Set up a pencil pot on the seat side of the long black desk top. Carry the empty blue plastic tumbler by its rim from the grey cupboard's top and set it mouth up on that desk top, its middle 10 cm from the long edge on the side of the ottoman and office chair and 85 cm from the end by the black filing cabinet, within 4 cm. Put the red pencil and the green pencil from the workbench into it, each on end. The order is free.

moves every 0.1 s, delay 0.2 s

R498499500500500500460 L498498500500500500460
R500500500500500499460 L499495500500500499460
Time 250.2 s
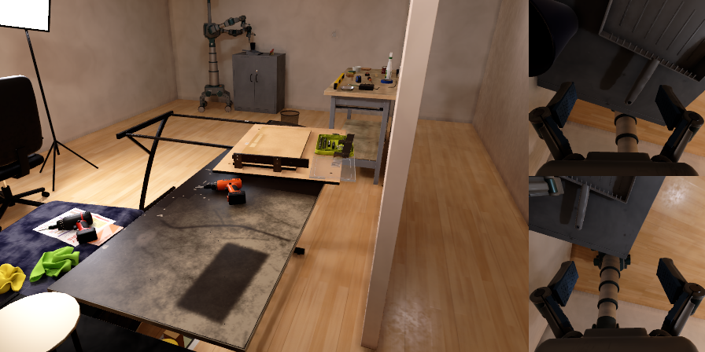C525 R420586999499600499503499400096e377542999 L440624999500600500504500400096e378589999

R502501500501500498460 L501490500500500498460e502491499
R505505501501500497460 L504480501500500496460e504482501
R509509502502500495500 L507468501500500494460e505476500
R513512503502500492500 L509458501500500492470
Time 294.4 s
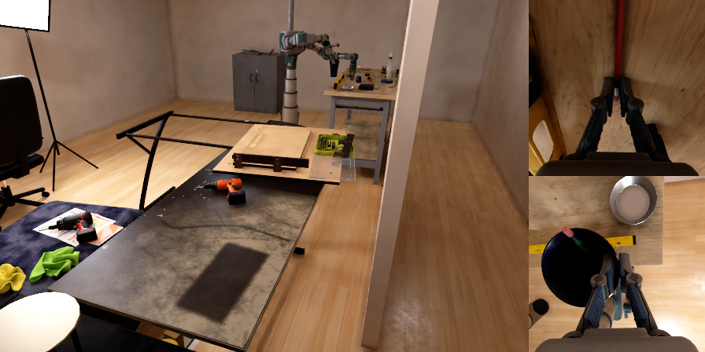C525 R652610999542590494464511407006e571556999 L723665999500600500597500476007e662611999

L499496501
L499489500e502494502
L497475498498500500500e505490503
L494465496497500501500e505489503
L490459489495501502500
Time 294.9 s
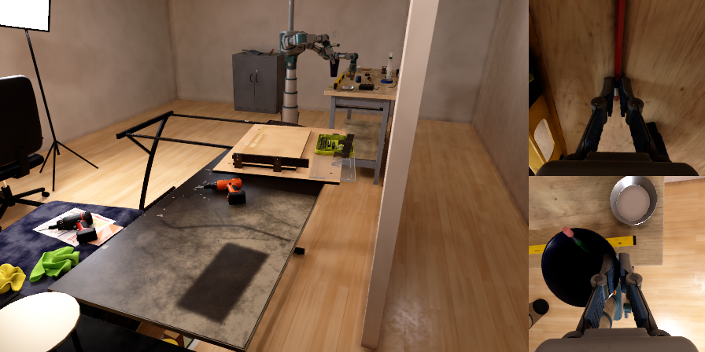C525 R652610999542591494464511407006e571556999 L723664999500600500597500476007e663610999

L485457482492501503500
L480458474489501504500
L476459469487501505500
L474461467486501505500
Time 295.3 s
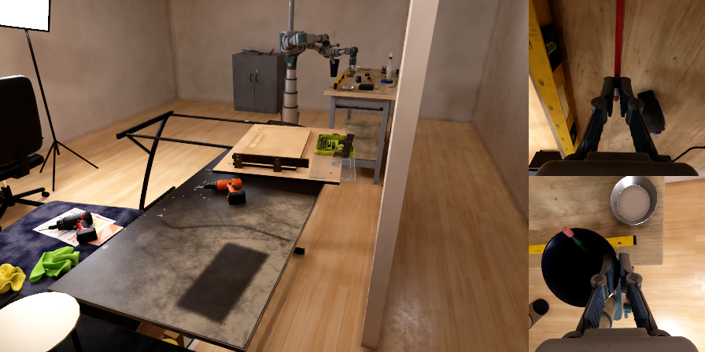C525 R652610999542590494464511407006e571556999 L718646999498600490597500475007e664605999

L475461467485501505500
L475461467485501505500
L474461467485501505500e503499491
L474461467485501505500
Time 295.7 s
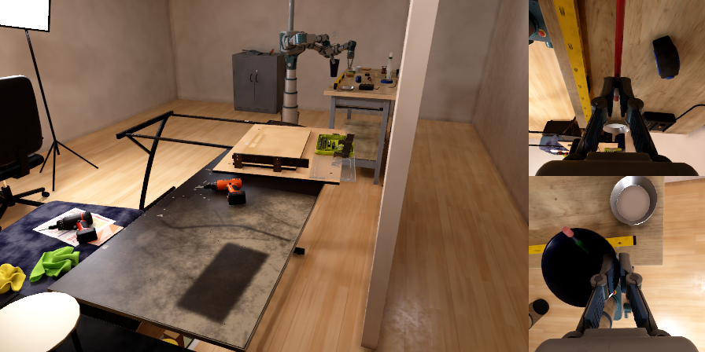C525 R652610999542591494464511407006e571556999 L708629999491595470597501474007e665606999

L474460467485502505500
L474460467485502505500
L475461467485501505500
L475461468485501505500
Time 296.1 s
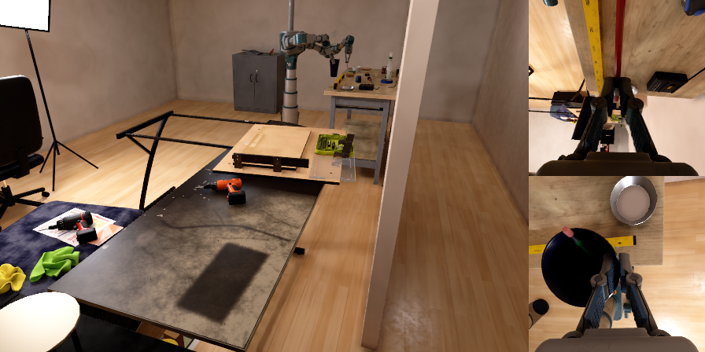C525 R652610999542591494464511407006e571556999 L697613999484586451596502472007e666606999

L474461468485501505500
L475461468485501505500
L474460468485501504500
L475460469485501504500
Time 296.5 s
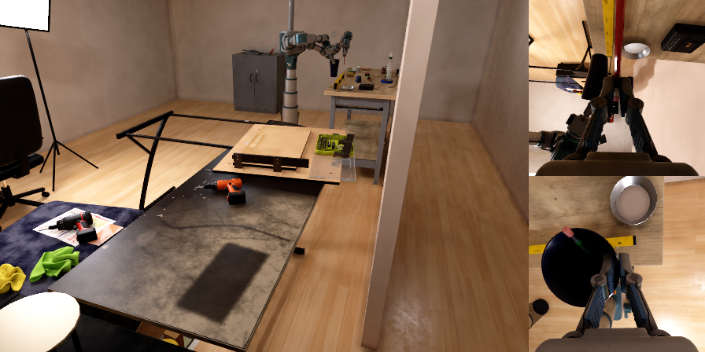C525 R652610999542591494464511407006e571556999 L686596999478572434595503470007e667607999

L475461469485501504500
L475461469485501505500
L474461469485501505500
L475463468484501504500
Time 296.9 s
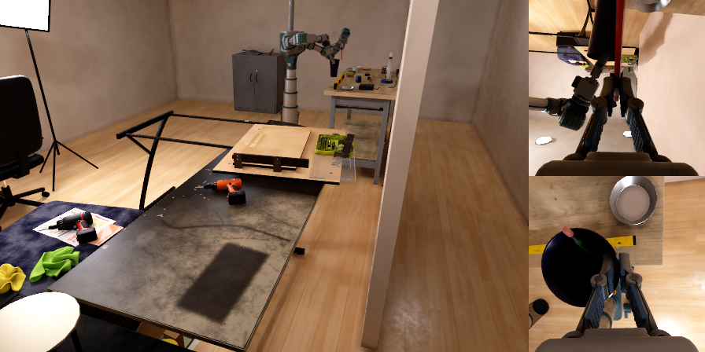C525 R652610999542591494464511407006e571556999 L676580999472555421595502468007e668607999

L476467467484501504500
L477474466483501505500
L478480465483501505500
L481486468484501505500
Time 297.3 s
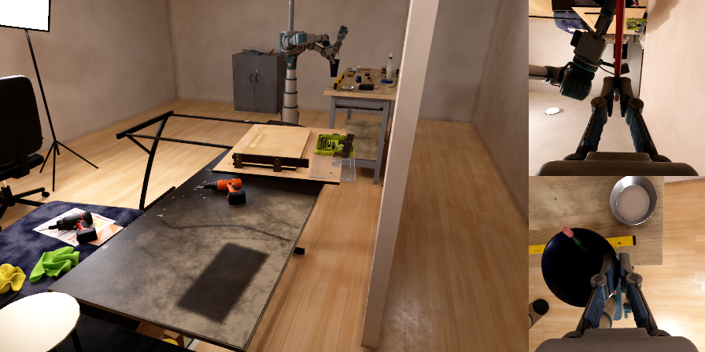C525 R652610999542590494464511407006e571556999 L665565999468534412594501466007e665609999

L484490473486501504500
L489494481490500503500
L494496489494500502500
L497498497497500501500
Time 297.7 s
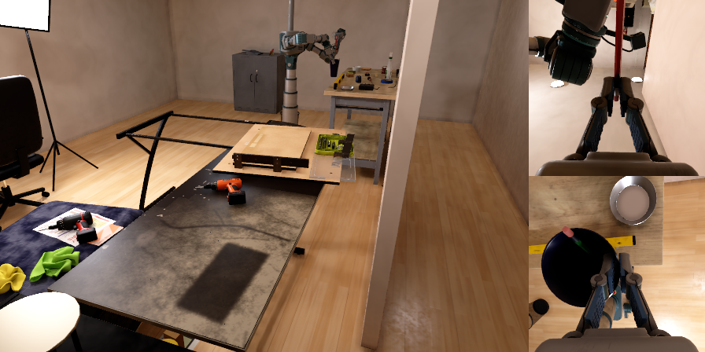C525 R652610999542591494464511407006e571556999 L657560999464512407593500464007e659615999

L498499501
hold
hold
hold
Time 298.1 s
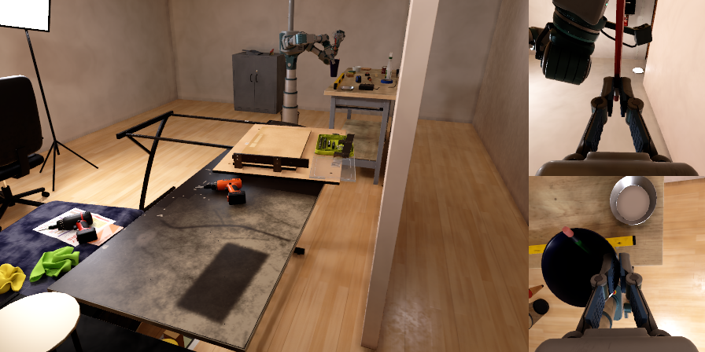C525 R652610999542590494464511407006e571556999 L656560999464508407593500464007e658616999

hold
hold
L500498503
hold
L499499503
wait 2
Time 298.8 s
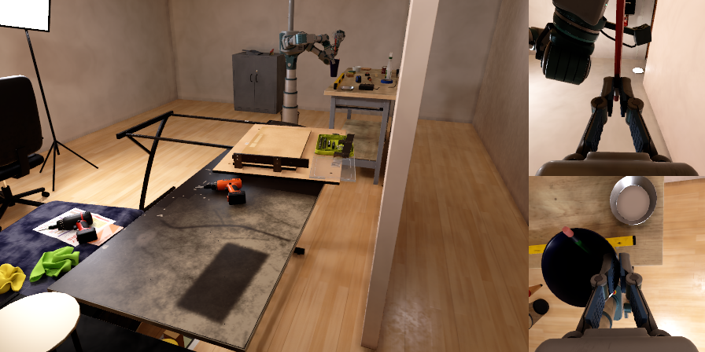C525 R652610999542590494464511407006e571556999 L657560999464508407593500464007e658616999

L498505501499500499500
L498515501
L497530501498500498500
L496541501498500496500
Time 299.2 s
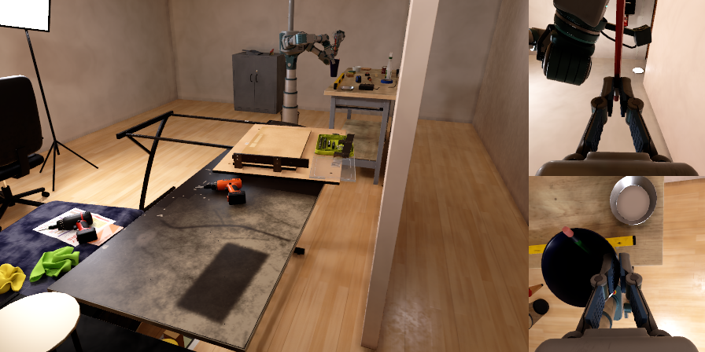C525 R652610999542590494464511407006e571556999 L656561999464508407593499464007e658617999

L496548501498500495500
L497550501498500495500
L496546500498500496500
L496540500498500496500
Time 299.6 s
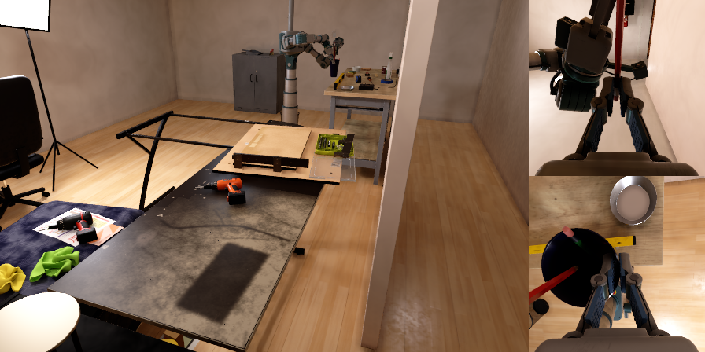C525 R652610999542591494464511407006e571556999 L655581999465507407593493464007e648631999

L497533500499500495500
L498526500499500495500
L498517500
L498510501499500498500
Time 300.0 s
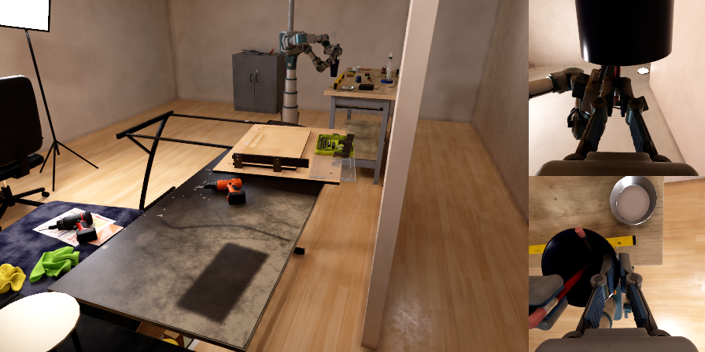C525 R652610999542590494464511407006e571556999 L654597999465507407592485465007e642638999

L499504501
hold
hold
hold
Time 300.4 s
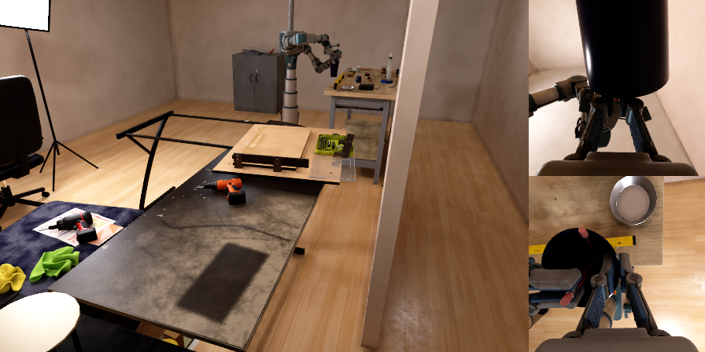C525 R652610999542590494464511407006e571556999 L654602999465507406592483465007e640639999

hold
L499498502500500500514
hold
hold
hold
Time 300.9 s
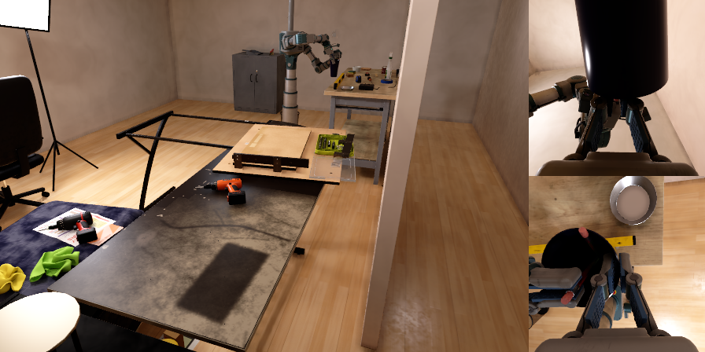C525 R652610999542590494464511407006e571556999 L654602999465507406592483465018e640639999

L500498502
L501497507
L504495515
L508493528
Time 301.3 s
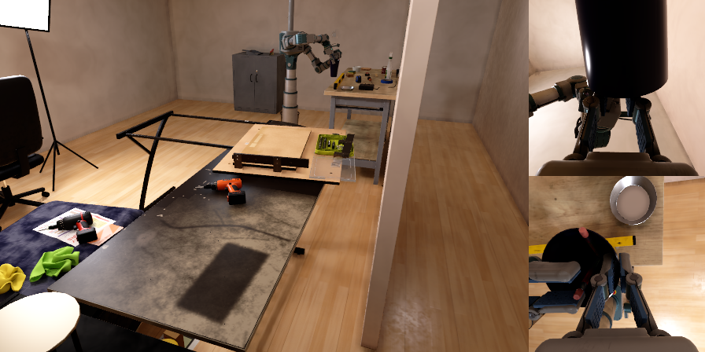C525 R652610999542590494464511407006e571556999 L654602999465507406592483465021e640639999

L512490538
L514489542
L513489540
L509492529
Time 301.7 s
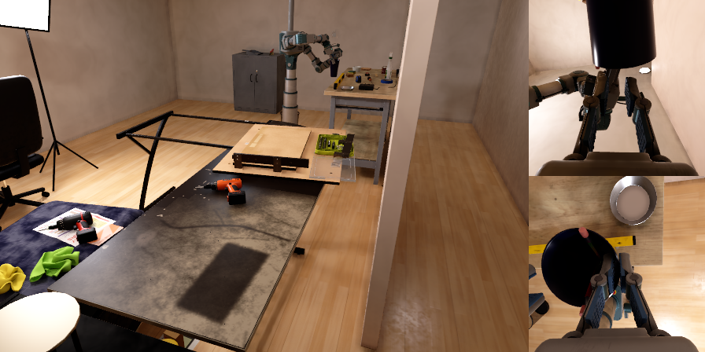C525 R652610999542590494464511407006e571556999 L658599999466507406592483465021e642639999

L505495518
L501497509
hold
L499498501
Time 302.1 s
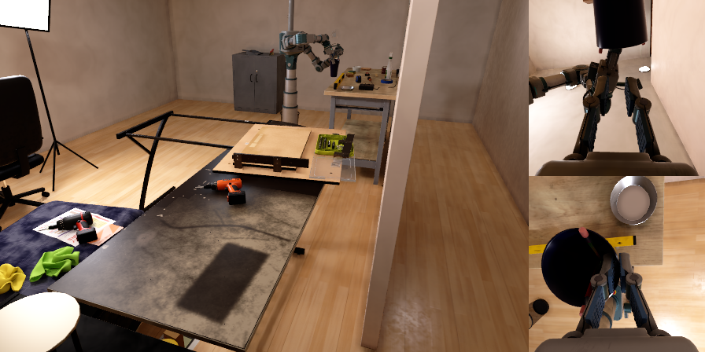C525 R652610999542590494464511407006e571556999 L662597999465507406592483465021e643638999

hold
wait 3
B497498500
B493496500
B489494500
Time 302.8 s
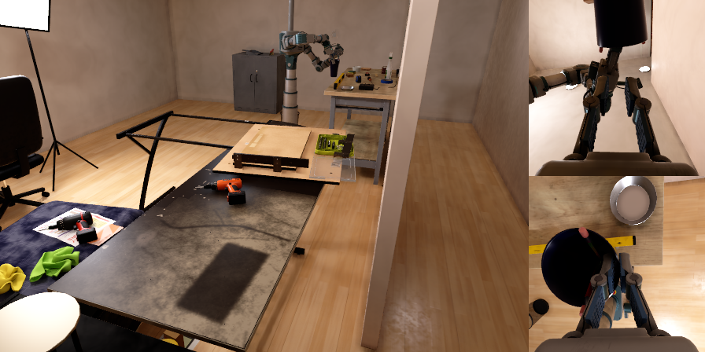C525 R652610999542590494464511407006e571556999 L662596999465507406592483465021e643638999

B485492500
B482490500
B478488501
B474487501
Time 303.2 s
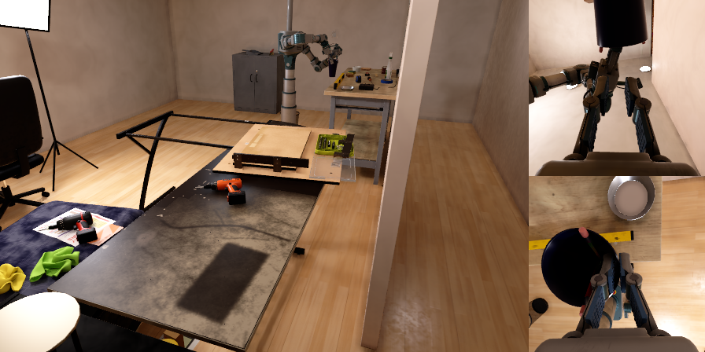C525 R646610999542591494464511407006e563556999 L656596999465507406592483465021e636638999

B471485500
B468483500
B465481501
B462480501
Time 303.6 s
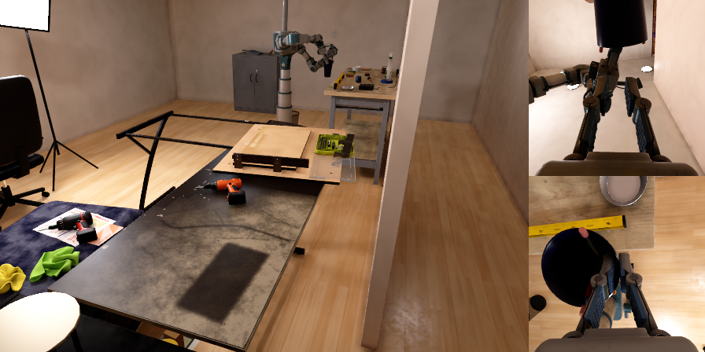C525 R633610999542591494464511407006e550556999 L644597999465507406592483465021e622638999

B459479500
B455477500
B452475501
B450474501
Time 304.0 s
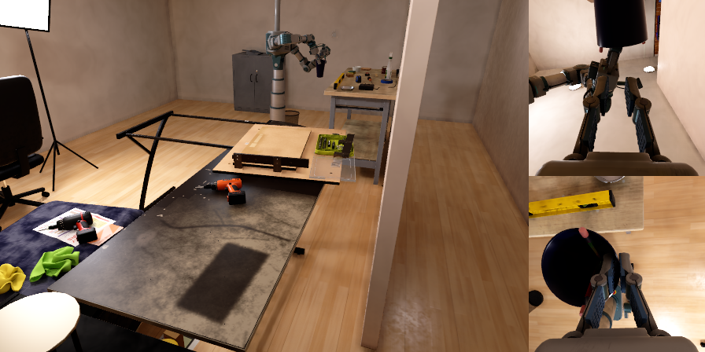C525 R615610999542591494464511407006e530556999 L625597999465507406592483465021e602638999

B448473501
B445471501
B443470501
B442469500
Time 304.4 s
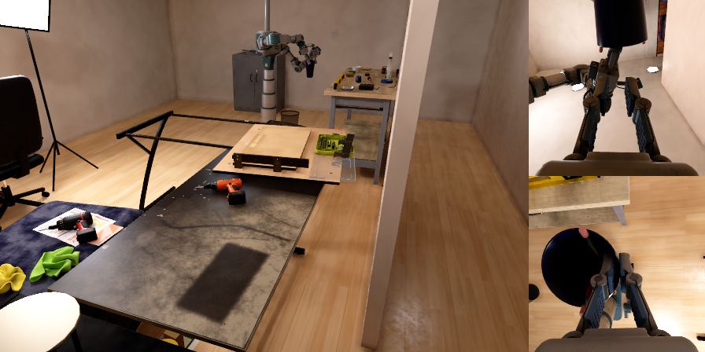C525 R590610999542591494465511407006e505556999 L600597999466507406592483465021e576638999

B440468500
B439468501
B437467501
B436466501
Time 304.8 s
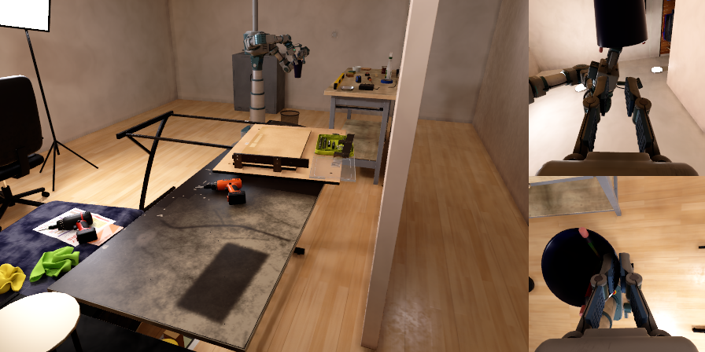C525 R561610999542591495465511407006e476556999 L571596999466507406592483465021e547638999

B435466501
B433465501
B433465501
B433465501
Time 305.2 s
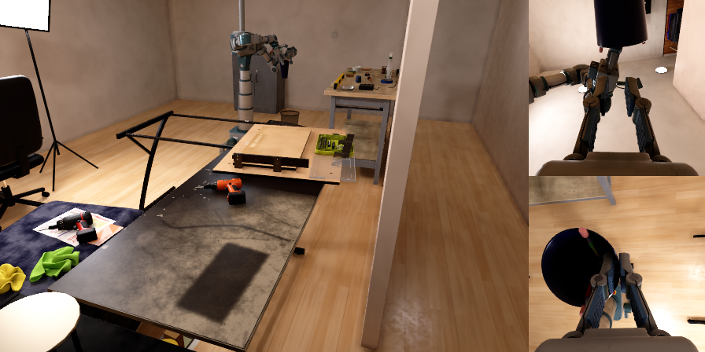C525 R530610999542591495465511407006e445556999 L539597999466507406592483466021e515638999

B434465501
B434465501
B433465501
B433465501
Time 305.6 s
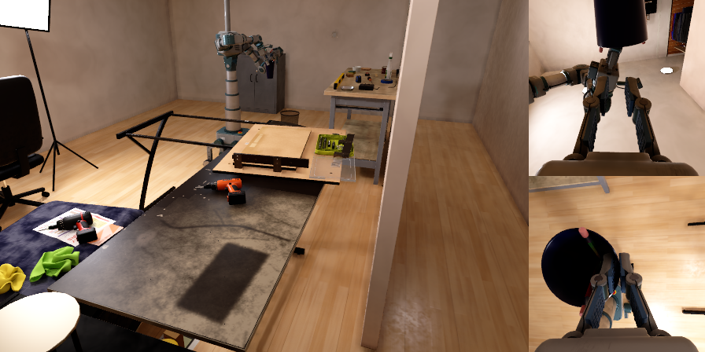C525 R497610999542590495465511407006e412556999 L506596999467507406592483466021e482638999

B435466501
B435466501
B437466501
B438467501
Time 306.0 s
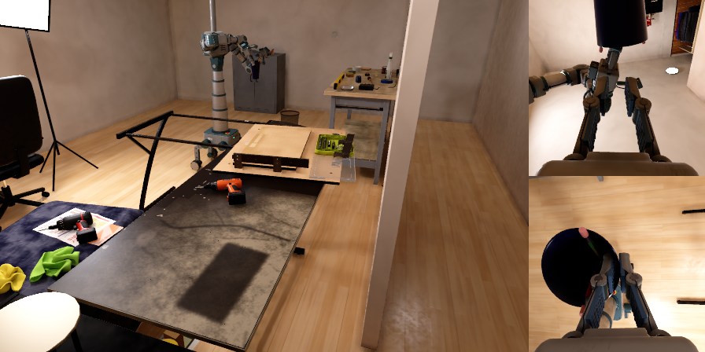C525 R465610999542590495466511407006e381556999 L474596999467507406593483466021e450638999

B439468501
B440469500
B442470500
B445471501
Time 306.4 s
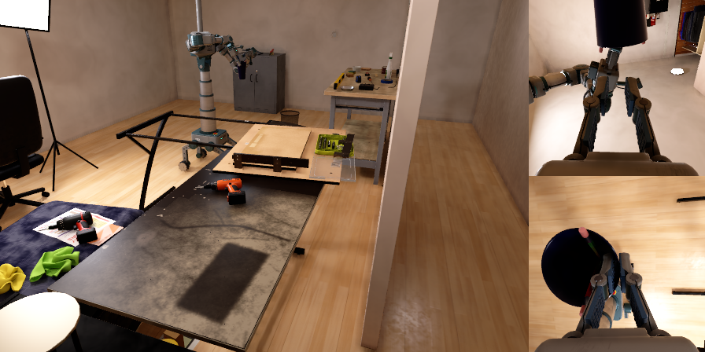C525 R435610999542591495466511407006e351556999 L444597999467507406593483466021e420638999

B447472501
B450473501
B452475501
B454476501
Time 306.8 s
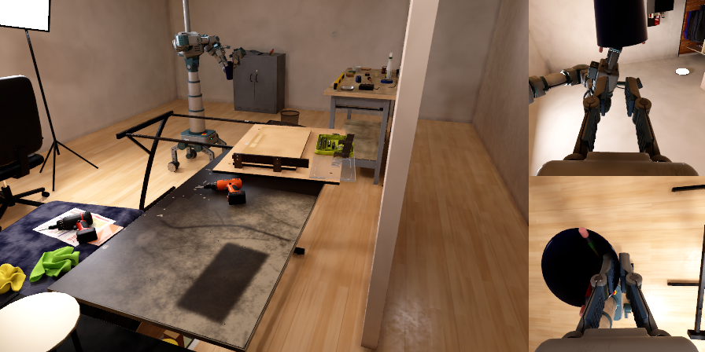C525 R411610999542590495466511407006e331556999 L421596999467507406593483467021e400638999

B458478500
B461479500
B463481500
B467483501
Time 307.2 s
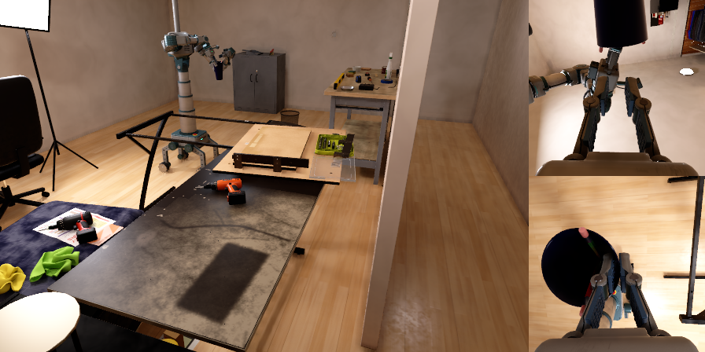C525 R387610999542590495466511407006e305556999 L396596999467507406593483467021e373638999

B470484501
B474486500
B477488500
B481490500
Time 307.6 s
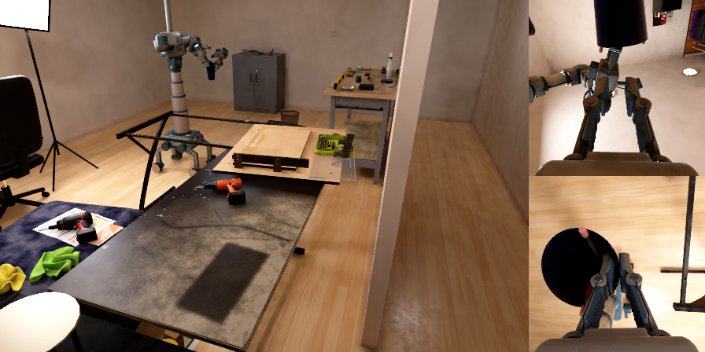C525 R371610999542590495466511406006e290556999 L380596999468507406593483467021e358638999

B484492500
B488494500
B492496500
B496497500
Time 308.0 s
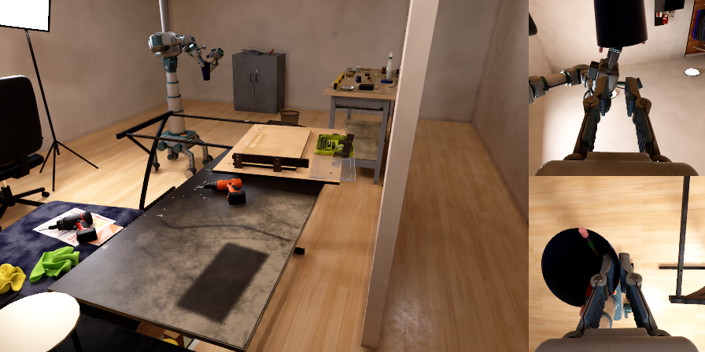C525 R362610999542590495466511406006e282556999 L372596999468507406593483467021e350638999

B497497500
B493492501
B485483501
B477472501
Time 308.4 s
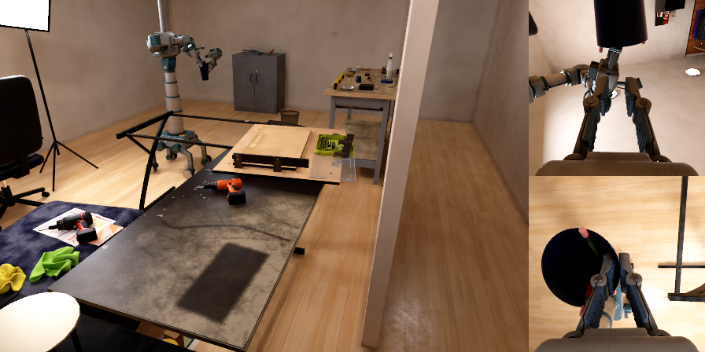C525 R361610999542591495466511406006e280556999 L370597999468507406593483467021e347638999

B470464501
B464458501
B460454501
B459453501
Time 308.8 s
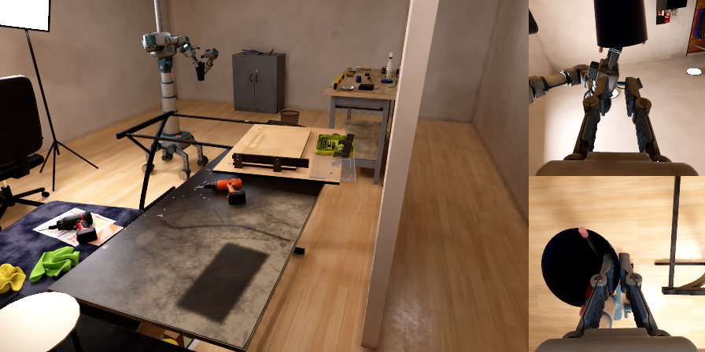C525 R346610999542591495467510406006e261557995 L355596999468506406593483467021e330638999

B459454501
B461457501
B465461500
B470467500
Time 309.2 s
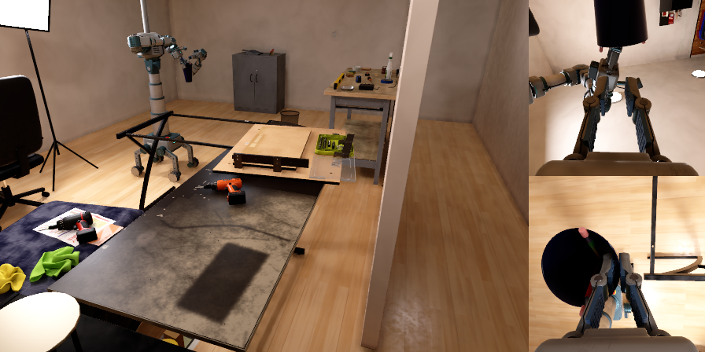C525 R322610999543590496467511406006e240556982 L331596999468507405593483467021e307638999

B477474500
B486483501
B495493500
B499495500
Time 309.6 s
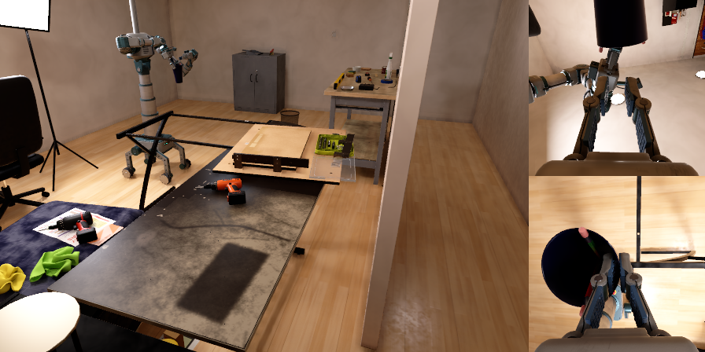C525 R306610999543590496467511406006e228556975 L315596999468507405593483468021e293638999

B500490500
B501481500
B501472500
B501464500
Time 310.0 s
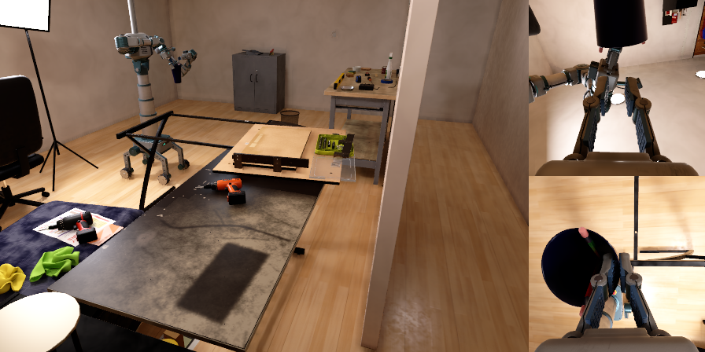C525 R307610999542591495467510406006e228556974 L316597999468506405593483468021e292638999

B500458500
B500452500
B500447500
B501444500
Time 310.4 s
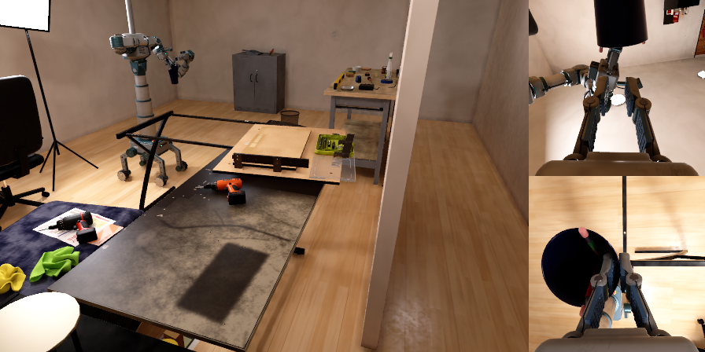C525 R302610999542591495467510406006e220557959 L311596999468506405593483468021e288638999

B501440500
B501436500
B500432500
B500429500
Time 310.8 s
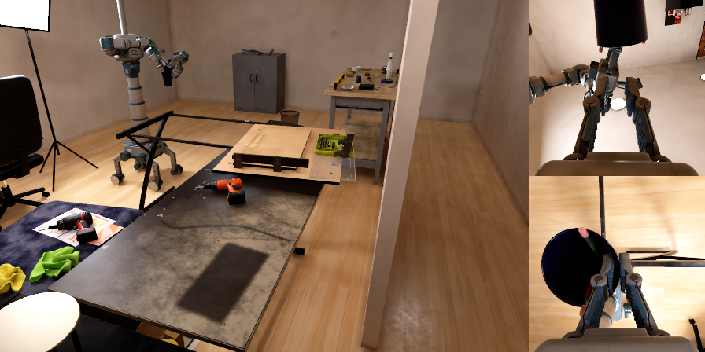C525 R292610987542591496467511406006e211556929 L301596999468507405593483468021e278638999

B501429500
B501428500
B501429500
B500430500
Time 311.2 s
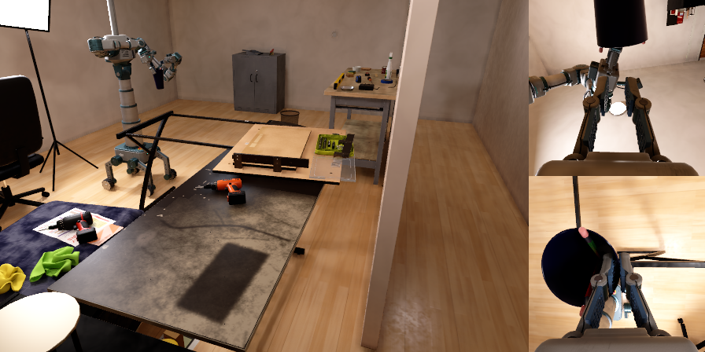C525 R283610962542590496467511406006e203556907 L292596999468507405593483468021e270638999

B500433499
B501437499
B501439500
B500445500
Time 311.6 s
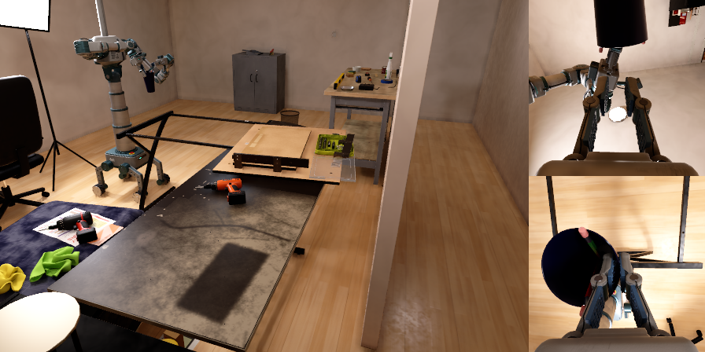C525 R272610929542590496467511406006e192556872 L281596966468507405593483467021e258638999

B500451500
B501457500
B501464500
B500470500
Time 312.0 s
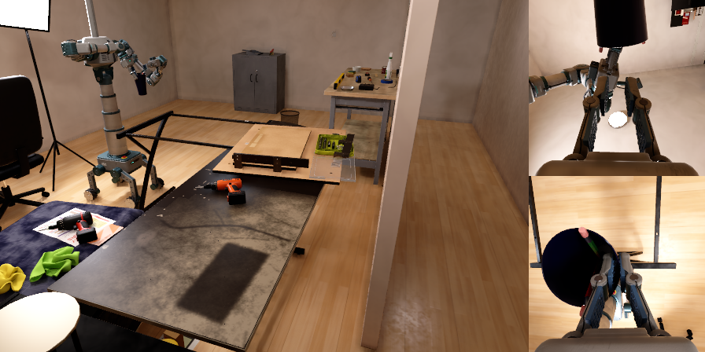C525 R265610907542590496467511406006e185556852 L274596943468507405593483467021e251638999

B500478500
B500485500
hold
hold
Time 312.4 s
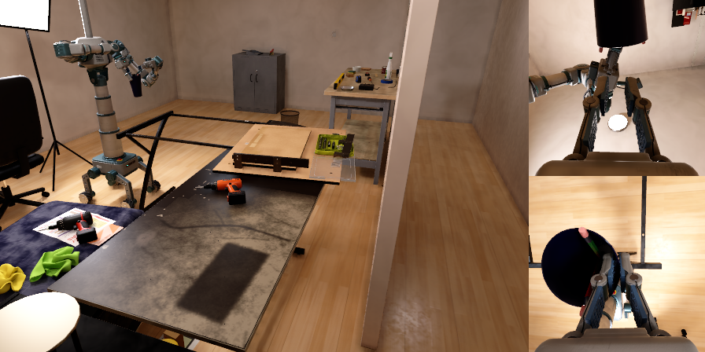C525 R261610896542590496467511406006e183556842 L270596932468507405593483467021e248638999

hold
hold
hold
hold
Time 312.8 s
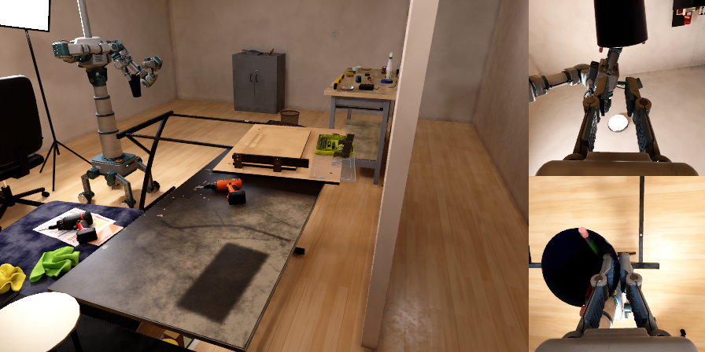C525 R261610896542590495467511406006e182556842 L270596933468507405593483468021e248638999

hold
B500497500
R499498501 B500492500
L499499501 B500484500
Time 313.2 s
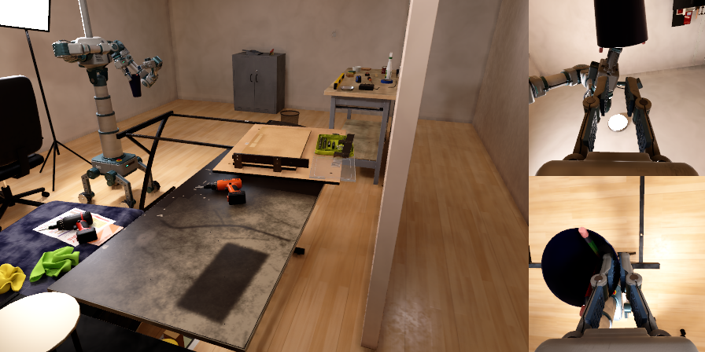C525 R261610896542590496467511406006e181556841 L270596932468507405593483467021e248638999

B500475500
B500467500
B500461500
B500454499
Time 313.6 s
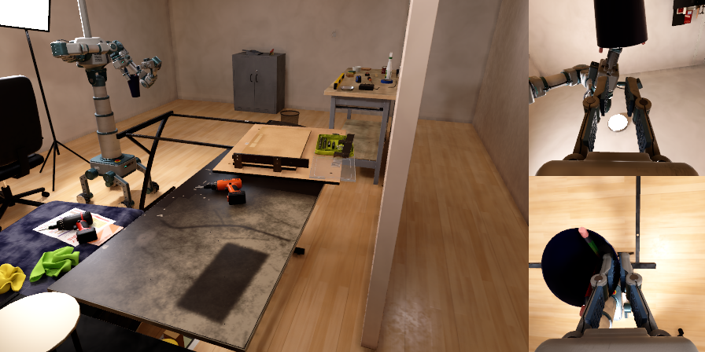C525 R259610890542591495467510406006e177556832 L268597926468506405593483468021e244638999

B500449499
B500444500
B501439500
B501435499
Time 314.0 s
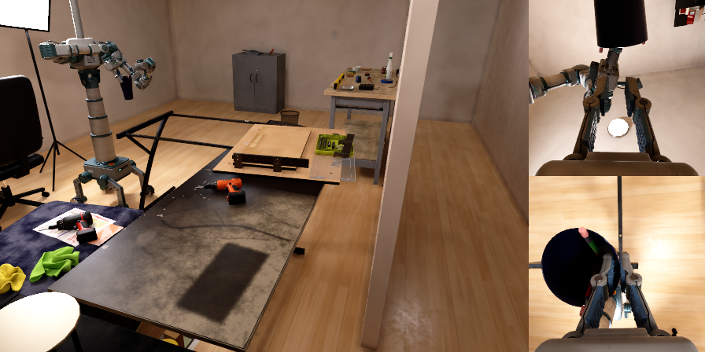C525 R251610868542591495467511406006e169557811 L260597905468507406593483467021e237638999

B500433499
B500430499
B500429499
B500428500
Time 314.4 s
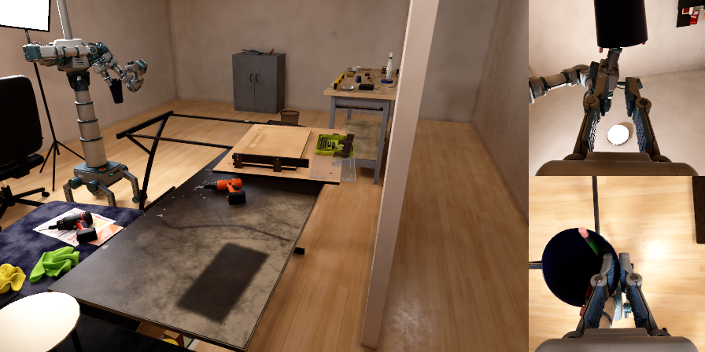C525 R242610842542591495467511406006e160556784 L251597878468507406593483467021e228638978

B500428500
B500431499
B500432499
B500436500
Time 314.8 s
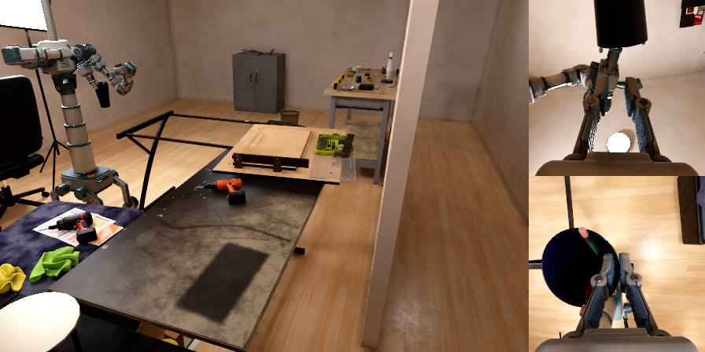C525 R232610816542590495466511406006e152556762 L242597852468507406593483467021e220638956

B501439500
B501443499
B500448499
B500455499
